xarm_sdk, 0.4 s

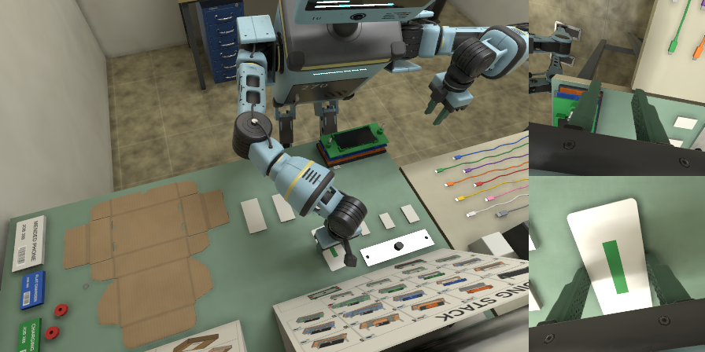R 642 -111 14, 0 1 -100, 24 -97 -1, 64. L 338 262 172, 0 0 -100, 99 14 0, 36. Base. Camera 901 -342 867, -52 7 -85, 14 99 0
right.set_servo_cartesian([642.2, -110.9, 13.6, -179.7, -0.1, 13.9])
right.set_gripper_position(491)
left.set_servo_cartesian([338.1, 262.0, 171.9, 179.8, 0.0, 97.8])
left.set_gripper_position(280)
base.move(0.0, 0.0, 0.0)

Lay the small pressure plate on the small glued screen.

right.set_servo_cartesian([640.2, -110.2, 29.6, -179.7, -0.1, 12.8])
right.set_gripper_position(444)
left.set_servo_cartesian([338.0, 261.9, 171.9, 179.8, 0.0, 97.8])
base.move(-0.2, -0.2, 0.0)
